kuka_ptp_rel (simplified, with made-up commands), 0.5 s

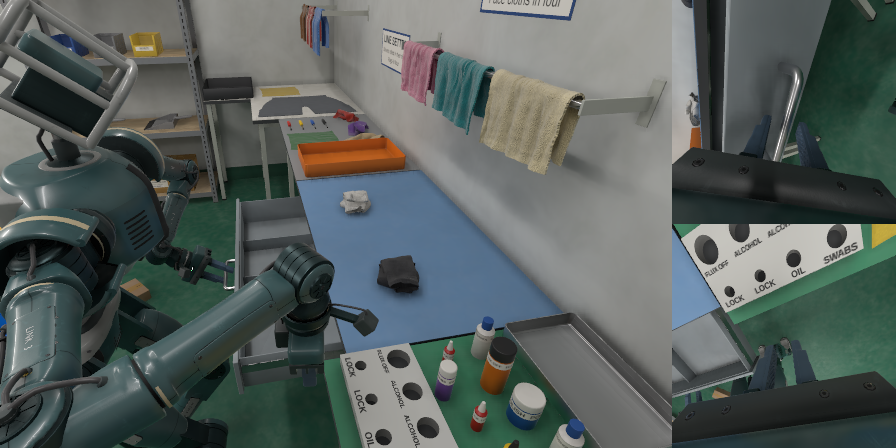R joints 99 75 -89 105 -81 96 -139, 416 -375 959, 1 8 -100, -18 -98 -8, 22. L joints 32 60 -121 134 -50 -89 25, 240 226 709, 83 0 -55, -55 0 -83, 36. Torso joints 326. Base. Camera 369 -776 1472, 18 83 -52, 98 -22 0

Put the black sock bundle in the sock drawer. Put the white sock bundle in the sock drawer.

L: PTP_REL {A1 -3.03, A2 1.70, A3 -1.93, A4 4.01, A5 -3.33, A6 -2.78, A7 -1.66}
